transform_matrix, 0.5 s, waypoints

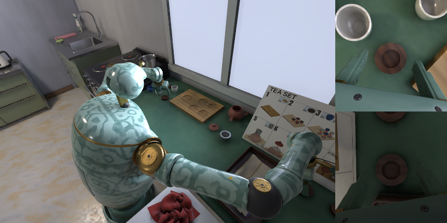R 571 -583 829, 9 -33 -94, -96 -27 0, 73. L 552 338 831, 29 18 -94, 54 -84 1, 73. Base. Camera 13 -567 1519, 40 66 -64, 80 -59 -12
right matrix: 0.259 -0.962 0.091 0.571 -0.902 -0.275 -0.334 -0.583 0.346 0.005 -0.938 0.829; gripper: 0.073
left matrix: 0.790 0.543 0.286 0.552 0.512 -0.840 0.179 0.338 0.338 0.006 -0.941 0.831; gripper: 0.073
base: 0.000 0.000 0.000

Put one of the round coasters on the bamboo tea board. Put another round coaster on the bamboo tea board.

right matrix: 0.248 -0.964 0.094 0.574 -0.902 -0.265 -0.342 -0.588 0.354 0.000 -0.935 0.799
left matrix: 0.785 0.550 0.284 0.555 0.522 -0.835 0.173 0.339 0.332 0.012 -0.943 0.800
base: 0.000 0.000 0.001
